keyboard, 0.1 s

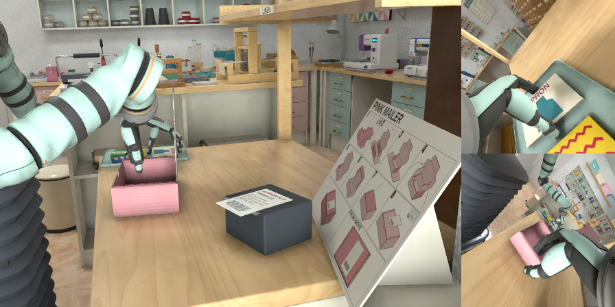R -178 220 782, 5 99 11, -32 -9 94, 34, tips 13 16 105, 17 63 105, 3 63 105. L -220 346 1360, 0 100 0, -98 0 -20, 81, tips 13 9 104, 18 -86 105, 3 -88 105. Base. Camera 1142, -1 26 97, 100 3 0

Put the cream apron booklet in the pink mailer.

L> x12 thumb 0 -1 0 index 0 4 0 middle 0 4 0
